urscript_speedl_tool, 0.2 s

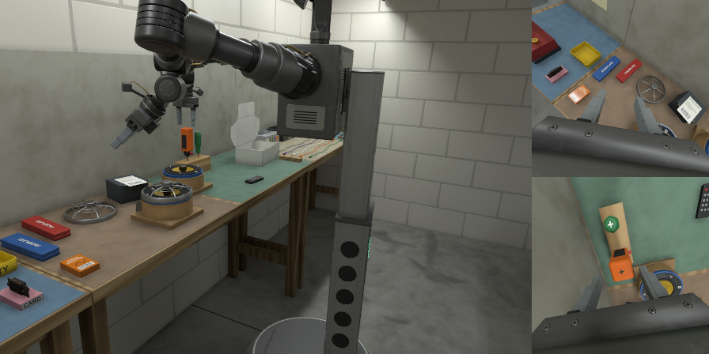R -354 281 1757, -1 100 1, 89 1 -46, 64. L -399 227 1056, -70 71 -3, -4 0 100, 50. Base. Camera 531, 1 29 96, 100 -3 0

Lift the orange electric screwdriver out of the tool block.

speedl(in_tool([-0.002, 0.010, 0.100, 0.00, 0.00, 0.00]), a=5) # right
rq_move(107) # right
speedl(in_tool([0.000, 0.000, 0.000, 0.00, 0.00, 0.00]), a=5) # left
rq_move(140) # left
set_base([0.000, 0.000, 0.00])
